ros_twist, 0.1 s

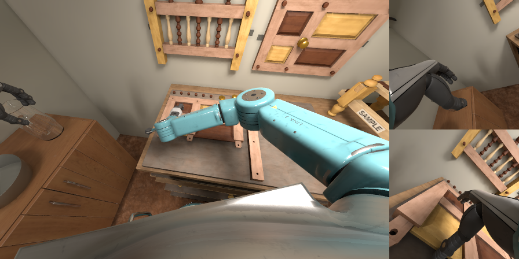R 534 -11 49, 27 -10 -96, 90 -34 29, 96, tips 15 -30 113, 21 120 115, 4 120 116. L 470 421 286, 21 2 -98, -97 -10 -21, 54, tips 15 -12 125, 21 -81 126, 4 -82 125. Base. Head -11 55. Camera 115 -14 567, 56 -11 -82, -20 -98 0

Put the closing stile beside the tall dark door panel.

right_twist: {linear: {x: -0.005, y: -0.011, z: 0.103}, angular: {x: 0.00, y: 0.00, z: 0.05}}
right_gripper: {position: 0.096}
right_thumb: {thumb_x: 0.000, thumb_y: 0.025, thumb_z: 0.012}
right_index: {index_x: 0.000, index_y: -0.036, index_z: 0.022}
right_middle: {middle_x: 0.000, middle_y: -0.030, middle_z: 0.018}
left_twist: {linear: {x: 0.000, y: 0.000, z: 0.000}, angular: {x: 0.00, y: 0.00, z: 0.00}}
left_gripper: {position: 0.054}
left_thumb: {thumb_x: 0.000, thumb_y: 0.000, thumb_z: 0.000}
left_index: {index_x: 0.000, index_y: 0.000, index_z: 0.000}
left_middle: {middle_x: 0.000, middle_y: 0.000, middle_z: 0.000}
cmd_vel: {linear: {x: 0.000, y: 0.000}, angular: {z: 0.00}}
head: {pan: 0.00, tilt: 0.00}
